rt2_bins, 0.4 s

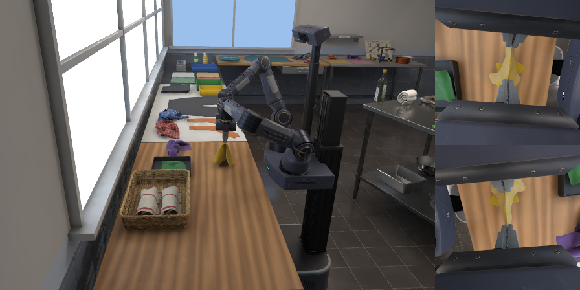R 410 -124 150, 1 14 -99, 100 -6 0, 2. L 416 -35 149, -1 -14 -99, -100 6 0, 2. Base. Camera 616 1813 905, -8 -92 -39, -100 8 2

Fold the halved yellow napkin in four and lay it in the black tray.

0 128 128 131 128 128 128 248 128 128 132 128 128 128 249 128 128 128
